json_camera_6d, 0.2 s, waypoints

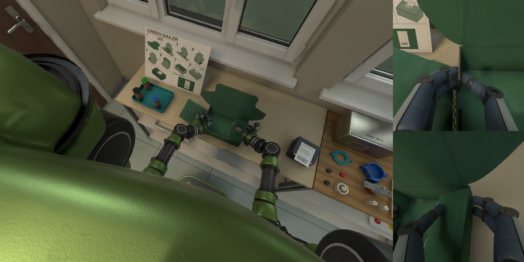R 266 -25 925, -1 -47 88, 96 25 14, 51, tips 0 -35 146, 12 33 147, -12 32 147. L 57 -91 969, 35 -59 73, 90 42 -8, 0, tips 0 9 144, 12 -6 146, -12 -4 146. Base. Camera 909, 0 -39 -92
{"right": {"position": [0.266, -0.025, 0.925], "rotation": [0.285, -0.847, -0.448, 0.958, 0.246, 0.144], "gripper": 0.051, "thumb": [0.000, -0.035, 0.146], "index": [0.012, 0.033, 0.147], "middle": [-0.012, 0.032, 0.147]}, "left": {"position": [0.057, -0.091, 0.969], "rotation": [0.259, -0.685, -0.681, 0.902, 0.424, -0.083], "gripper": 0.000, "thumb": [0.000, 0.009, 0.144], "index": [0.012, -0.006, 0.146], "middle": [-0.012, -0.004, 0.146]}, "base": [0.000, 0.000, 0.000]}

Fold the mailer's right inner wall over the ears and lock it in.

{"right": {"position": [0.267, -0.027, 0.933], "rotation": [0.281, -0.851, -0.444, 0.958, 0.277, 0.076], "gripper": 0.045, "thumb": [0.000, -0.034, 0.146], "index": [0.012, 0.028, 0.147], "middle": [-0.012, 0.027, 0.147]}, "left": {"position": [0.058, -0.088, 0.974], "rotation": [0.242, -0.655, -0.715, 0.901, 0.425, -0.084], "gripper": 0.000, "thumb": [0.000, -0.011, 0.133], "index": [0.012, 0.009, 0.138], "middle": [-0.012, 0.013, 0.137]}, "base": [0.000, 0.000, 0.000]}
